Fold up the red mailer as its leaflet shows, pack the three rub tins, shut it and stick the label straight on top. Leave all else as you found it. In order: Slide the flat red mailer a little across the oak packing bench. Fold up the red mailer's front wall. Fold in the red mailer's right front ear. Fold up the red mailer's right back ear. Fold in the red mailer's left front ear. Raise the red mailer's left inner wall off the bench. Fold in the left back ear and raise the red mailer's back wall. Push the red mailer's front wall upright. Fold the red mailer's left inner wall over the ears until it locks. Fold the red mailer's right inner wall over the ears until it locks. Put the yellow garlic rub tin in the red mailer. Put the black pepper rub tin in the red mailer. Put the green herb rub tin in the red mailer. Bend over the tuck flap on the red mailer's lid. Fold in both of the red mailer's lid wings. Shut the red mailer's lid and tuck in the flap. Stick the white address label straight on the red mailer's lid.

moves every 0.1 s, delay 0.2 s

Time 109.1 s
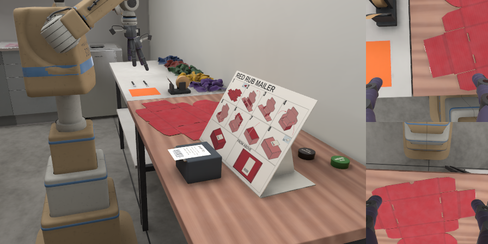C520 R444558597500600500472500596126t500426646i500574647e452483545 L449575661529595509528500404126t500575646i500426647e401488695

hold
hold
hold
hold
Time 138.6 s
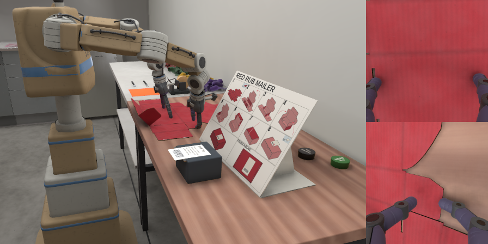C520 R512619570498590544528543414032t500477646i500526647e474532507 L480622615519598504527499404126t500575646i500425646e434530648

R495484508490501491500i500493499 Lt500494502i500510503
R494483510487502488500i500491498 Li500509503
R494483513486503488500i500490498
R493485515486504488500i500490497 Lt500491503i500514505
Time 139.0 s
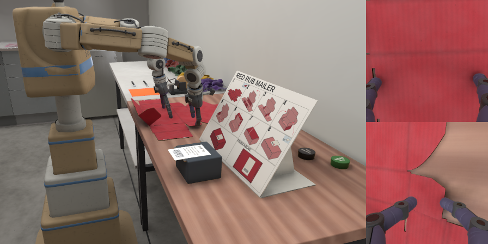C520 R512614572507594534530530410033t500477646i500527648e475526510 L480622615519598504527499404126t500576646i500425646e434530648

R493488516486504488500i500489497 Lt500492503i500512504
R493491515489503490500i500489497 Lt500494503i500509504
R494493513493502494500i500488497 Lt500495502i500507503
R497497507498501498500 Lt500496502i500506503
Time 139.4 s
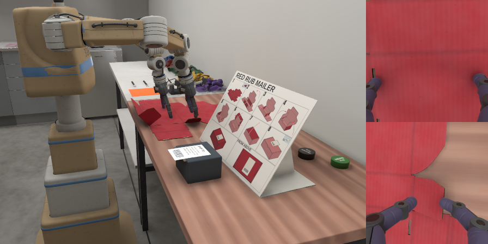C520 R510609576525596513528506404032t500477646i500526647e474520523 L480622615519598504527499404126t500576645i500425646e434530648

R499501499504499503500i500487497 Lt500494502i500507503
R501504493508498506500i500487496 Lt500491503i500513505
R502505491509497508500 Lt500490504i500515505
R502505491509497508500i500488497 Li500514505
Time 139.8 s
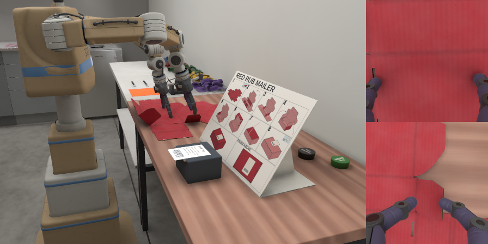C520 R510608577526596512528505404030t500477646i500524647e474520521 L480622615519598504527499404126t500576645i500425646e434530648

R502506490509497507500 Lt500491503i500513504
R502506490509497507500i500492498 Lt500492503
R503505489508498507500i500499500 Li500512504
R503505488508499507500i500507502
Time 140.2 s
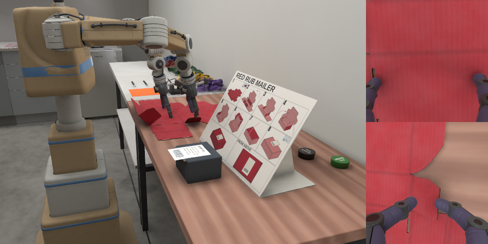C520 R511610572515596525531520407020t500477646i500514644e475524511 L480622615519598504527499404126t500576646i500425646e434530648

R504507489508498506500i500509503 Lt500493503i500509504
R503509490508498506500i500507502 Lt500494502i500507503
R503510491508499507500 Lt500495502i500506503
R502507494506499505500 Lt500495502i500508503
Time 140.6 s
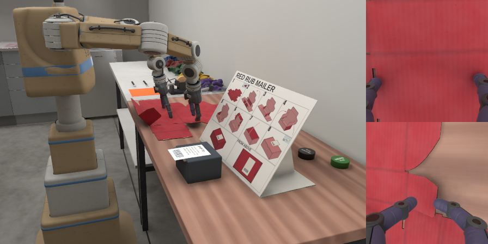C520 R513614568505593536530533411026t500477646i500520646e475528504 L480622615519598504527499404126t500576646i500425646e434530648

Lt500491503i500514505
R499500499 Lt500490503
R499499500 Li500515505
hold
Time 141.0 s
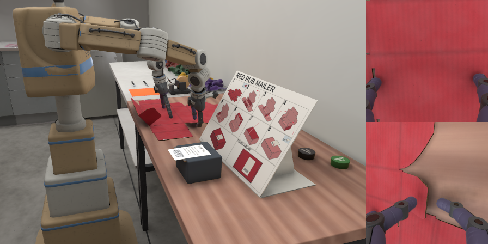C520 R513616566499590543529541414028t500477646i500522647e474530503 L480622615519598504527499404126t500576646i500425646e434530648

Lt500491504i500513505
Lt500492503i500512504
R498499502
hold
Lt500491504i500513505
hold
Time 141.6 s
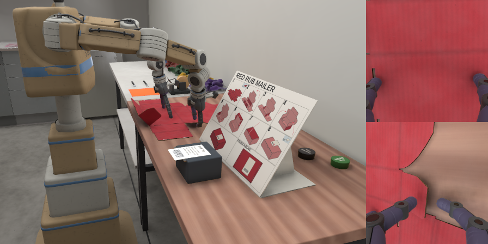C520 R513616566499590543529541414028t500477646i500522647e474530503 L480622615519598504527499404126t500576645i500425646e434530648

Lt500493503i500510504
R499500501500500501500 Lt500490503i500514505
R500505502503500502500 Lt500491503i500513505
R500509504505500503500 Lt500492503i500512504
R498507508504499502500
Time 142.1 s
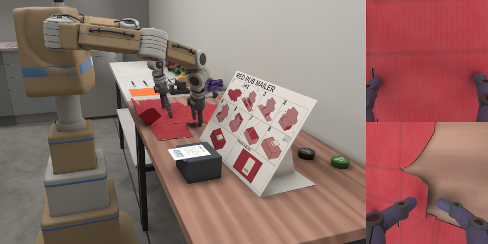C520 R513617566498590543529542414028t500477646i500522647e474531504 L480622615519598504527499404126t500576646i500425646e434530648

R496502511 Lt500493503i500510504
R496498512
R496496512 Lt500491503i500513505
R495490514496501497500 Li500512504
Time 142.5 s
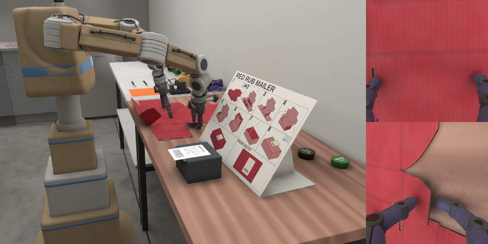C520 R513619570496588547529547416028t500477646i500522647e474533507 L480622615519598504527499404126t500576646i500425646e434530648

R494485516492501495500 Lt500493503i500511504
R493484519489502492500 Lt500494502i500509503
R492486521488503490500
R494484521493508495500
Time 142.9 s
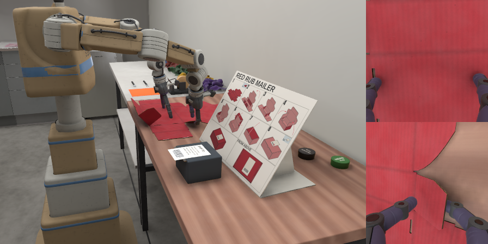C520 R511615576501591540530538413029t500477646i500523647e475529512 L480622615519598504527499404126t500576646i500425646e434530648

R495483520501513501500i500498499 Lt500491503i500513504
R496486522504515504500i500497499 Lt500489504i500516505
R495491524505515504500 Lt500491503i500512504
R495497525505516504500i500496499 Lt500493503i500509504
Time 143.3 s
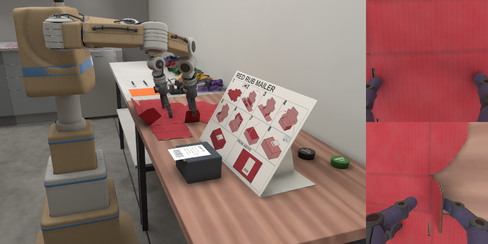C520 R509609584510594534518532407030t500477646i500524647e474526518 L480622615519598504527499404126t500576645i500425646e434530648

R494503526505516503500 Lt500494502i500507503
R495509523504516503500i500496499 Lt500495502i500506503
R496513518504515503500 Lt500494502i500508503
R497516514503511502500 Lt500490504i500514505
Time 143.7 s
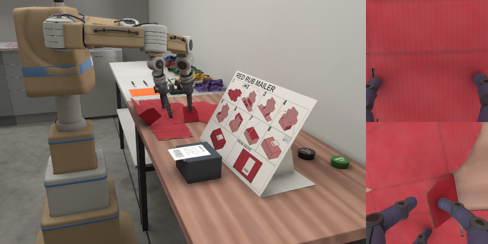C520 R507609595514592537495538408028t500477646i500522647e473530524 L480622615519598504527499404126t500576645i500425646e434530648

R498513509502507500500
R499501501
R501488492 Lt500492503i500511504
R505481481i500501500 Lt500494502i500508503
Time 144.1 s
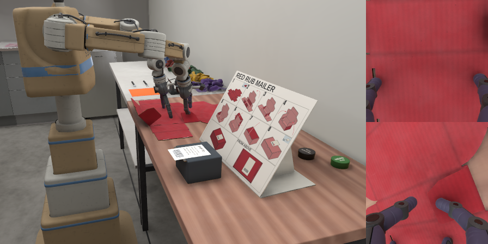C520 R507615600517591538480541411026t500477646i500520646e472534526 L480622615519598504527499404126t500576645i500425646e434530648

R507481473 Lt500495502i500507503
R508489468i500502501 Li500505503
R508496468 L497508500t500496502i500504502
R506488476 L497495501t500495502i500507503
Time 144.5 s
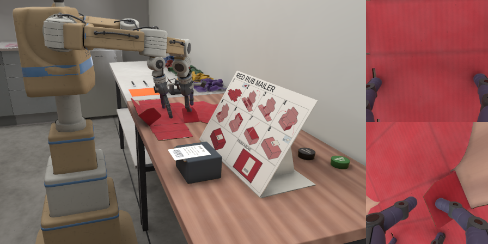C520 R509608591518590539480542411026t500477646i500520646e474530516 L480622615519598504527499404126t500576645i500425646e434530648

R502478489 L497483501t500494502i500508503
R499482496 L497482501t500497501i500505502
Lt500503499i500496499
Li500495498
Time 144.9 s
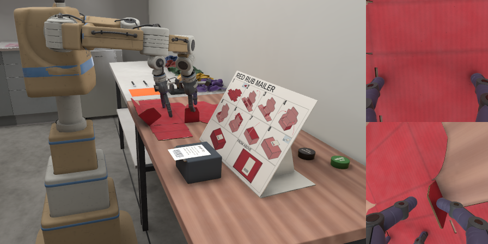C520 R512603583517590539480542411028t500477646i500522647e475526509 L480618615518598505527500404124t500571647i500431648e434527649

L499498500
hold
R498498500
R498498501
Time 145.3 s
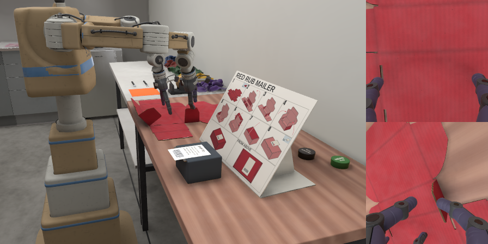C520 R512602583517591539480542411028t500477646i500522647e475526509 L480617615518598505526500404126t500574646i500427647e434526648

R499499501 L498499500
R499500501
hold
hold
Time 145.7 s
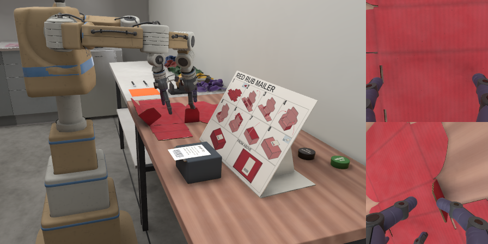C520 R512602583517591539480542411028t500477646i500522647e475526509 L479617615518598505526500404126t500575646i500426647e434526648

hold
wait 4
R497489499499501501500t500492500i500508500 L498484501t500492500i500508500
R494481499497502501500t500480500i500520500 L498469502499500499500t500488500i500512500
R488482502495503502500t500470500i500530500 L494465507496500499500t500489500i500511500
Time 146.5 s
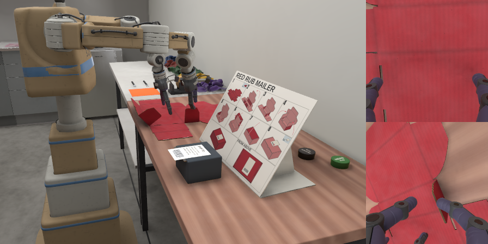C520 R512601583517591538480541411031t500475646i500523647e475525509 L480614615518598505527500404126t500572646i500429647e434525649

R481487506494504503500t500464500i500536500 L489469514493498499500t500492500i500510500
R477490508494504504500t500467499i500533499 L484477523490497498500t500494500i500511500e487487551
R477494508494504504500t500480499i500523499 L481485528489497497500t500495500i500511500
R477495507494504504500 L479490530488497497500t500494500i500511500
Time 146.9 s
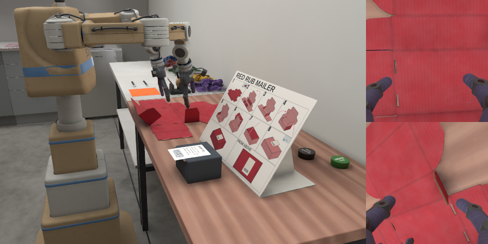C520 R505595584515594530473534410113t500433647i500563648e475521514 L476602621521598496529490405099t500559647i500444647e431517664

R477495507494504504500e496488523 L478491530487497497500t500493500i500511500
R476496507493505504500e495485525 L477493531487497498500t500492500i500511500
R477496507493505504500e494485524 L479493530488497498500t500492500i500511500
R477497506494504504500e493488523 L479494530488497498500t500492500i500512500
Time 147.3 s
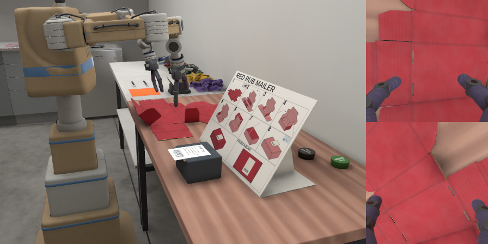C520 R496593587511597521465524409126t500425646i500574647e473516522 L467598634527594480532472410077t500551647i500457647e418518689

R478495507494504504500e492487523 L480492529488497497500t500492500i500512500
R477497506494504504500e491488523 L478493529487497497500t500492500i500513500
R477498506494504504500e490489523 L478493529487497497500t500489500i500506500
R478502506494504504500e489494525 L476496526488497497500t500488499i500506499
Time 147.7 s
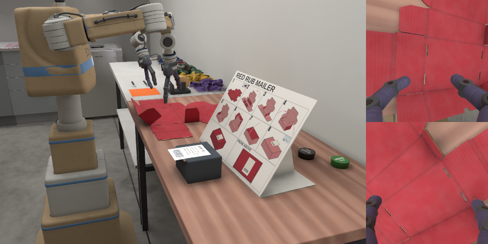C520 R486593590507599511458513410126t500425646i500574647e470510532 L459595647532588464535454418052t500540647i500472647e397522707

R480506506494504504500e488497526 L472500521488496497500t500487499
R484512505495504503500e489502524 L469506511488496497500t500497499i500506498
R489517504496503503500e490507522 L467511502488497497500t500489497i500521493
R494520502498502502500e494515516 L468515494488497497500t500497499i500504499
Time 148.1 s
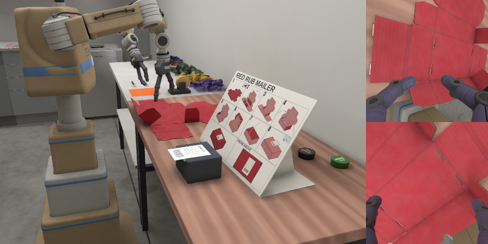C520 R477596594502600502452503412126t500425646i500574647e466508542 L447595655538578451536438430033t500527646i500478646e374526715

R496522501e497517510 L468517490487497497500t500486497i500514495
R497522501 L469517490487497497500t500501502i500490504
R497520501 L471516490488497497500
R498511500 L482509494493498498500
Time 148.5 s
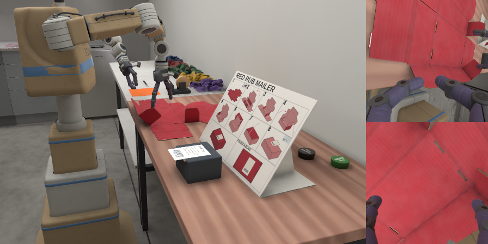C520 R476606595500600500451500413126t500425646i500574647e464515546 L434603652544566439536425445011t500517644i500489643e358530716

Li500495501
R500499499
hold
hold
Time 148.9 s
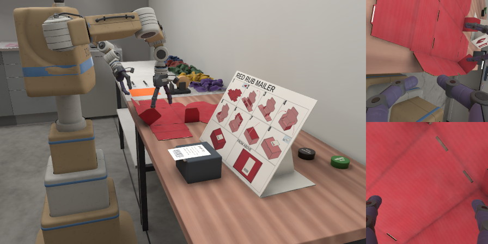C520 R475609596500600500451500413126t500425646i500574647e464517547 L429605651546561436536421450028t500523646i500478647e354531716

hold
R499498497 L500498498
L500498497
hold
L500499498
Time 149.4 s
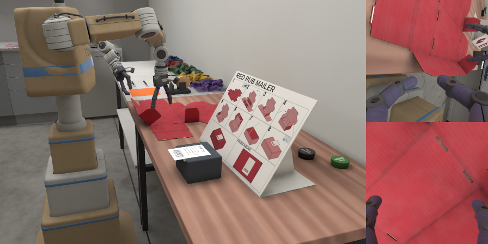C520 R475609595500600500451500413126t500425646i500574647e464517546 L429605651546561436536421450028t500523646i500478647e354531716

hold
hold
R499511499
R499522499 L499500496
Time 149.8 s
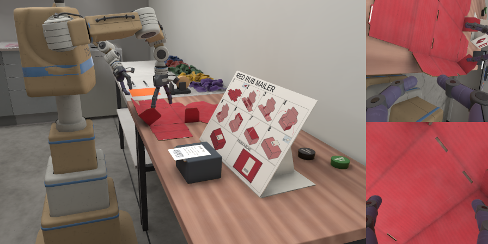C520 R475609595500600500451500413126t500425646i500574647e464517546 L430605650546561436536421450028t500523646i500478647e355531716

R499525499 L500510485
R499522499 L502520472
R499516499 L505522464
R499511499 L509515465
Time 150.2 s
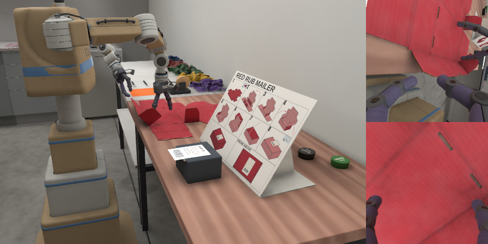C520 R475619595500600500451500413126t500425646i500574647e463524548 L430610644546561436536421450028t500523646i500478647e360535716

R499510499 L519494481
R499509498i500499500 L529476501500501500500
R499510498 L533478509500503500500
Ri500497501 L534488509501506500500
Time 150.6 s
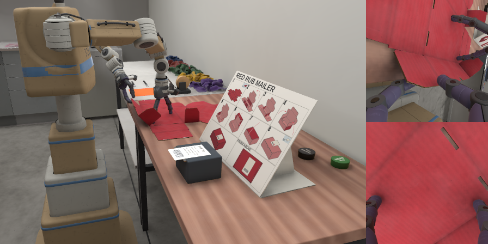C520 R476622596500600500451500413126t500425646i500576646e463526549 L438609637545561435535421450029t500523646i500478647e370538714

L533495504501510500500
Ri500496502 L529498498500512500500
Ri500495502 L524497490500513500500
L518496483500514500500e534495488
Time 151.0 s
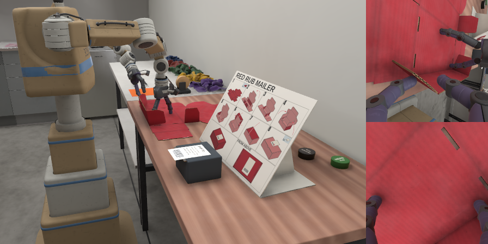C520 R476622596500600501451501413126t500426646i500577645e463526549 L452607638536561430528421446029t500523646i500477647e383538712

Ri500493503 L509493476500514500500i500501500
L501491471501515499500
Rt500503501 L492492469501515500500i500502500
Rt500506502i500489504 L486494469500513500500
